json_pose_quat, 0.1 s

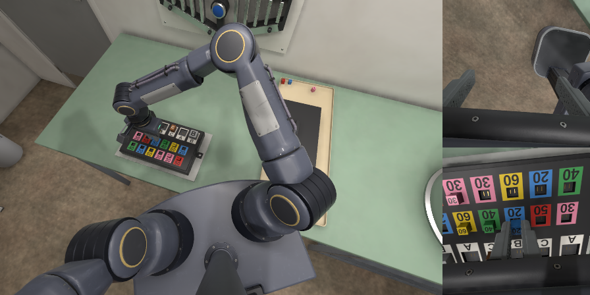R 419 141 81, 0 0 -100, 55 83 0, 13. L 172 461 356, 0 0 -100, 10 -99 0, 110. Base. Head -15 66. Camera 29 -13 744, 39 -11 -91, -26 -97 0
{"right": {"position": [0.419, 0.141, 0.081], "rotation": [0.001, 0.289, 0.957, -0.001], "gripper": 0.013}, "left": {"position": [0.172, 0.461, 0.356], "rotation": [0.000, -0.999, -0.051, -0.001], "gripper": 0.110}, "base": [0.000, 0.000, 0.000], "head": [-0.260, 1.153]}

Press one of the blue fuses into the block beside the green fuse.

{"right": {"position": [0.419, 0.140, 0.081], "gripper": 0.000}, "left": {"rotation": [0.001, -0.999, -0.051, -0.001]}}
